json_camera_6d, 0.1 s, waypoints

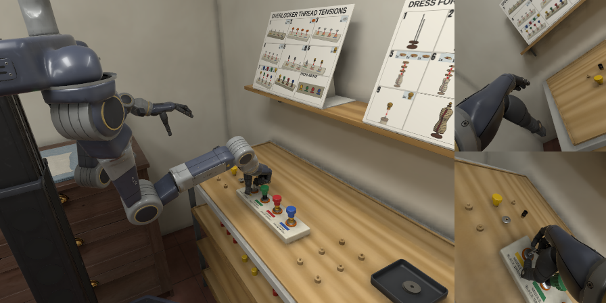R 94 133 1035, 4 88 47, 56 -41 72, 18, tips 17 24 107, 17 70 108, 6 44 73, -10 41 63, -22 39 56. L -198 -115 1250, 52 67 53, -74 67 -11, 96, tips 15 12 123, 21 -106 124, 4 -106 125, -13 -107 122, -28 -104 102. Base. Camera 589, -8 -91 -41
{"right": {"position": [0.094, 0.133, 1.035], "rotation": [-0.830, -0.232, 0.507, 0.556, -0.407, 0.725], "gripper": 0.018, "thumb": [0.017, 0.024, 0.107], "index": [0.017, 0.070, 0.108], "middle": [0.006, 0.044, 0.073], "ring": [-0.010, 0.041, 0.063], "little": [-0.022, 0.039, 0.056]}, "left": {"position": [-0.198, -0.115, 1.250], "rotation": [0.427, 0.334, -0.840, -0.738, 0.666, -0.110], "gripper": 0.096, "thumb": [0.015, 0.012, 0.123], "index": [0.021, -0.106, 0.124], "middle": [0.004, -0.106, 0.125], "ring": [-0.013, -0.107, 0.122], "little": [-0.028, -0.104, 0.102]}, "base": [0.000, 0.000, 0.000]}

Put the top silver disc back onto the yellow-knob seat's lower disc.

{"right": {"position": [0.092, 0.107, 1.023], "rotation": [-0.830, -0.232, 0.507, 0.556, -0.407, 0.725], "gripper": 0.017, "thumb": [0.017, 0.024, 0.107], "index": [0.017, 0.070, 0.108], "middle": [0.006, 0.044, 0.074], "ring": [-0.010, 0.040, 0.065], "little": [-0.021, 0.039, 0.059]}, "left": {"position": [-0.198, -0.115, 1.250], "rotation": [0.428, 0.337, -0.839, -0.743, 0.660, -0.114], "gripper": 0.096, "thumb": [0.015, 0.012, 0.123], "index": [0.021, -0.106, 0.124], "middle": [0.004, -0.106, 0.125], "ring": [-0.013, -0.107, 0.122], "little": [-0.028, -0.104, 0.102]}, "base": [0.000, 0.000, 0.000]}
